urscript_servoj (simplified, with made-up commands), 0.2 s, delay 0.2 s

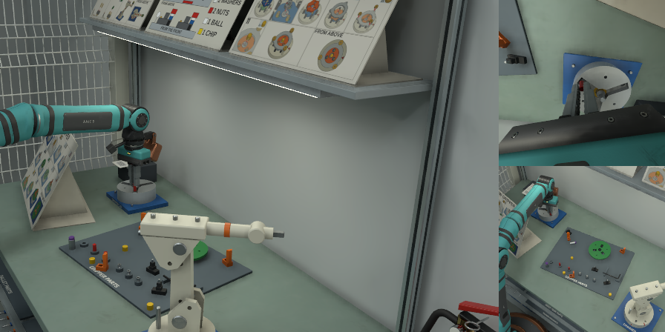R joints 4 15 83 0 82 -5, 809 -57 95, 0 0 -100, -2 100 0, 9. Base. Camera -455 -1405 797, 78 54 -33, 58 -81 4
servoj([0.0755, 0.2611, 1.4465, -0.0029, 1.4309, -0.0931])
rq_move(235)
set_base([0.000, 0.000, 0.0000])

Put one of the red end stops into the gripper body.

servoj([0.0752, 0.2637, 1.4820, -0.0030, 1.3930, -0.0930])
rq_move(255)
